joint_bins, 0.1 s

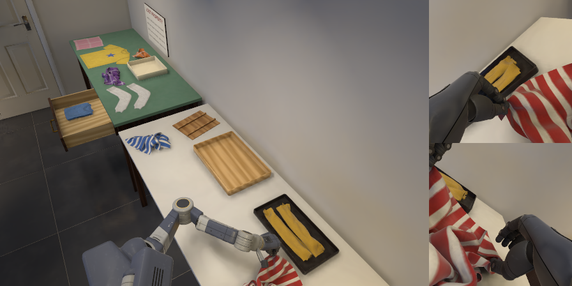R joints 39 28 -77 110 -26 -72 55, 550 -114 854, 52 -8 -85, 84 -12 53, 31, tips 15 24 124, 21 70 125, 4 69 125, -13 70 122, -28 72 109. L joints 29 82 -84 90 42 -70 60, 610 77 907, 17 -1 -99, -98 9 -17, 0, tips 14 -43 126, 22 -48 125, 3 -54 127, -13 -47 122, -27 -48 109. Torso joints 483. Base. Camera 40 -387 2159, 38 65 -66, 86 -50 0

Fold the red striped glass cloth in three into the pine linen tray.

128 128 128 127 127 129 129 82 128 128 128 128 128 128 128 128 128 128 128 128 128 128 128 128 128 128 128 128 128 128 0 128 128 128 128 128 128 128 128 128 128 128 128 128 128 128 128 128 128 128
